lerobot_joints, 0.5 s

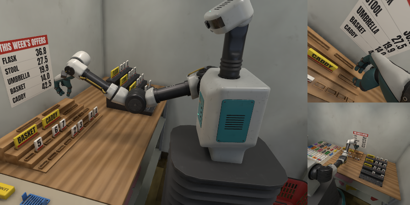R joints 68 -1 59 -15 -82 6, 725 -267 176, 3 -15 -99, 98 -18 5, 19, tips 15 30 124, 24 64 125, 6 64 125, -10 40 66, -21 39 60. Torso joints 267. Base. Camera 253 622 619, 2 -90 -44, -99 -6 9
{"j1.pos": 67.8, "j2.pos": -1.2, "j3.pos": 58.9, "j4.pos": -14.6, "j5.pos": -82.1, "j6.pos": 5.7, "grip.pos": 20, "thumb_x.pos": 15.2, "thumb_y.pos": 29.7, "thumb_z.pos": 123.8, "index_x.pos": 23.6, "index_y.pos": 63.6, "index_z.pos": 125.1, "middle_x.pos": 6.4, "middle_y.pos": 63.8, "middle_z.pos": 125.2, "ring_x.pos": -10.0, "ring_y.pos": 40.0, "ring_z.pos": 65.8, "little_x.pos": -21.5, "little_y.pos": 38.8, "little_z.pos": 59.6, "t1.pos": 267.2, "forward.pos": 0.0, "left.pos": 0.0, "turn_left.pos": 0.0}

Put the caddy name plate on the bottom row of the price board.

{"j1.pos": 69.3, "j2.pos": -9.9, "j3.pos": 45.2, "j4.pos": -21.7, "j5.pos": -71.0, "j6.pos": 15.6, "grip.pos": 20, "thumb_x.pos": 15.4, "thumb_y.pos": 29.8, "thumb_z.pos": 123.8, "index_x.pos": 23.6, "index_y.pos": 63.6, "index_z.pos": 125.2, "middle_x.pos": 6.4, "middle_y.pos": 63.9, "middle_z.pos": 125.2, "ring_x.pos": -10.1, "ring_y.pos": 39.9, "ring_z.pos": 65.8, "little_x.pos": -21.1, "little_y.pos": 38.9, "little_z.pos": 59.4, "t1.pos": 267.2, "forward.pos": -0.2, "left.pos": 0.3, "turn_left.pos": 0.0}
